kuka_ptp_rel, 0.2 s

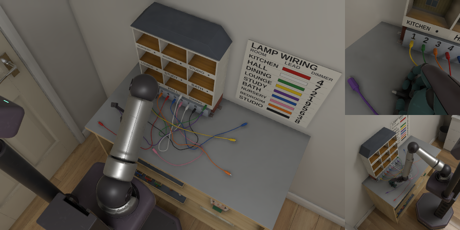R joints -11 63 23 110 23 -38 1, 489 281 -3, 2 39 -92, 100 -6 0, 10, tips 18 29 107, 19 65 108, 7 43 70, -10 40 60, -22 40 55. Torso joints 734. Base. Camera -88 -370 1327, 43 30 -85, 51 -86 -5

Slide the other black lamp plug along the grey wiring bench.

GRIP(10.3)
SET_index({index_x -0.8, index_y -1.3, index_z 0.0})
SET_middle({middle_x 0.0, middle_y 0.1, middle_z 2.3})
SET_little({little_x -0.4, little_y -1.0, little_z 1.0})
